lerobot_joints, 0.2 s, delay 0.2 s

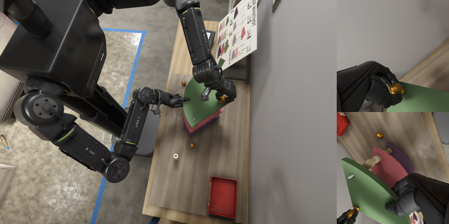R joints 32 28 -74 123 -9 -77 -115, 463 -2 234, 95 31 2, 2 1 -100, 7, tips 13 30 104, 19 49 105, 6 49 105, -9 36 47, -18 35 42. L joints 98 12 -118 82 62 -57 86, 612 12 263, -1 0 -100, -100 -3 1, 20, tips 12 -23 104, 20 -55 105, 5 -55 105, -8 -34 50, -18 -33 45. Torso joints 925. Base. Camera 491 -308 941, -14 32 -94, 98 17 -8
{"right_j1.pos": 32.3, "right_j2.pos": 27.9, "right_j3.pos": -74.1, "right_j4.pos": 123.1, "right_j5.pos": -9.1, "right_j6.pos": -77.0, "right_j7.pos": -115.5, "right_grip.pos": 9, "right_thumb_x.pos": 12.7, "right_thumb_y.pos": 29.9, "right_thumb_z.pos": 104.2, "right_index_x.pos": 19.0, "right_index_y.pos": 49.4, "right_index_z.pos": 105.0, "right_middle_x.pos": 5.8, "right_middle_y.pos": 49.5, "right_middle_z.pos": 104.8, "right_ring_x.pos": -8.5, "right_ring_y.pos": 35.7, "right_ring_z.pos": 46.8, "right_little_x.pos": -18.2, "right_little_y.pos": 34.7, "right_little_z.pos": 42.5, "left_j1.pos": 98.4, "left_j2.pos": 12.3, "left_j3.pos": -118.1, "left_j4.pos": 81.7, "left_j5.pos": 62.3, "left_j6.pos": -56.7, "left_j7.pos": 86.5, "left_grip.pos": 25, "left_thumb_x.pos": 12.3, "left_thumb_y.pos": -22.8, "left_thumb_z.pos": 104.5, "left_index_x.pos": 19.8, "left_index_y.pos": -55.5, "left_index_z.pos": 104.7, "left_middle_x.pos": 4.8, "left_middle_y.pos": -55.2, "left_middle_z.pos": 105.0, "left_ring_x.pos": -8.4, "left_ring_y.pos": -33.7, "left_ring_z.pos": 49.8, "left_little_x.pos": -17.9, "left_little_y.pos": -32.9, "left_little_z.pos": 45.0, "t1.pos": 924.9, "forward.pos": 0.0, "left.pos": 0.0, "turn_left.pos": 0.0}

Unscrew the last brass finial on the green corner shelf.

{"right_j1.pos": 32.2, "right_j2.pos": 27.9, "right_j3.pos": -74.2, "right_j4.pos": 123.1, "right_j5.pos": -9.2, "right_j6.pos": -76.9, "right_j7.pos": -115.5, "right_grip.pos": 0, "right_thumb_x.pos": 14.8, "right_thumb_y.pos": 50.1, "right_thumb_z.pos": 95.6, "right_index_x.pos": 17.9, "right_index_y.pos": 40.8, "right_index_z.pos": 101.4, "right_middle_x.pos": 4.5, "right_middle_y.pos": 41.5, "right_middle_z.pos": 100.6, "right_ring_x.pos": -8.6, "right_ring_y.pos": 35.9, "right_ring_z.pos": 46.5, "right_little_x.pos": -17.8, "right_little_y.pos": 34.7, "right_little_z.pos": 42.5, "left_j1.pos": 97.2, "left_j2.pos": 3.2, "left_j3.pos": -118.1, "left_j4.pos": 72.3, "left_j5.pos": 67.8, "left_j6.pos": -74.6, "left_j7.pos": 108.5, "left_grip.pos": 6, "left_thumb_x.pos": 13.5, "left_thumb_y.pos": -30.2, "left_thumb_z.pos": 102.5, "left_index_x.pos": 19.6, "left_index_y.pos": -53.8, "left_index_z.pos": 104.6, "left_middle_x.pos": 4.7, "left_middle_y.pos": -51.8, "left_middle_z.pos": 104.0, "left_ring_x.pos": -8.4, "left_ring_y.pos": -34.7, "left_ring_z.pos": 47.2, "left_little_x.pos": -17.7, "left_little_y.pos": -33.7, "left_little_z.pos": 44.0, "t1.pos": 925.3, "forward.pos": 0.0, "left.pos": -0.1, "turn_left.pos": 0.0}
